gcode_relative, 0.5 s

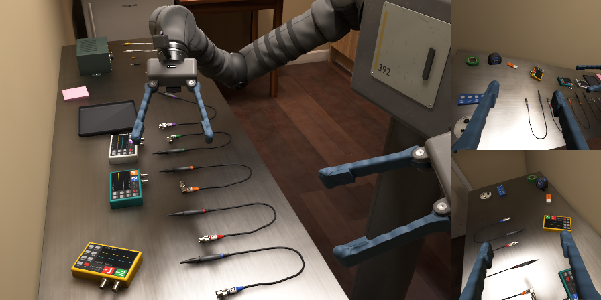R 561 -95 1050, 28 73 -62, 94 -34 2, 124. L 467 291 1134, 75 -45 -49, -39 -89 23, 98. Camera 750 601 1490, -33 -77 -55, -92 40 -1

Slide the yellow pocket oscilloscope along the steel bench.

T1 G91 G1 X76.3 Y44.4 Z-48.0 A-9.1 B4.9 C-10.0 S124.0
T2 G91 G1 X33.0 Y6.3 Z-10.7 A3.3 B8.6 C17.5 S98.0
